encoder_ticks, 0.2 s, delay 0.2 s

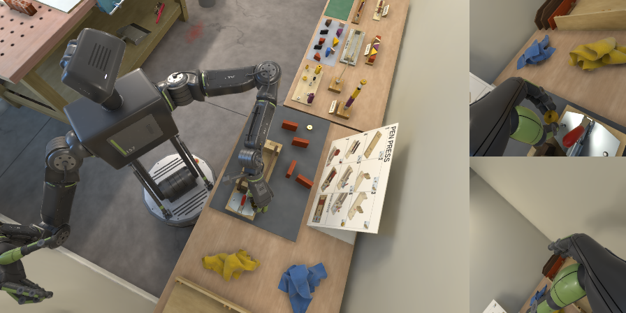R joints 27 42 45 132 -97 86 -94, 375 -320 423, 47 88 -9, 88 -47 5, 96, tips 15 -12 123, 21 106 124, 4 106 125, -13 107 122, -28 104 102. L joints 105 59 -115 115 62 -50 68, 501 215 103, -2 -14 -99, -100 5 1, 18, tips 15 -32 125, 24 -64 126, 6 -65 126, -10 -43 56, -22 -42 51. Torso joints 367. Base. Camera 632 49 1030, -33 22 -92, 59 81 -2
2351,2529,2561,3552,943,3031,977,96,15,-12,123,21,106,124,4,106,125,-13,107,122,-28,104,102,3248,2721,739,3353,2754,1482,2818,18,15,-32,125,24,-64,126,6,-65,126,-10,-43,56,-22,-42,51,367,0,0,2048

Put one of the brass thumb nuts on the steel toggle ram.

2350,2528,2563,3552,943,3031,977,96,15,-12,123,21,106,124,4,106,125,-13,107,122,-28,104,102,3195,2711,735,3347,2687,1508,2861,3,15,-40,122,24,-59,125,6,-61,124,-10,-43,56,-21,-41,51,367,0,0,2048
